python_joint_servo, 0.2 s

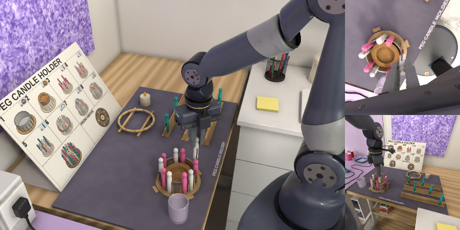R joints -14 15 112 0 53 36, 368 77 946, 0 0 -100, -38 -92 0, 13. Torso joints 480. Base. Camera -78 623 1567, 56 -57 -60, -72 -70 -1
arm.servo_j([-0.242, 0.261, 1.950, 0.002, 0.928, 0.631])
arm.gripper.move(0.013)
torso.move(0.480)
base.move(0.000, 0.000, 0.000)

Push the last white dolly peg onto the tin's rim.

arm.servo_j([-0.243, 0.287, 1.973, 0.007, 0.871, 0.604])
arm.gripper.move(0.010)
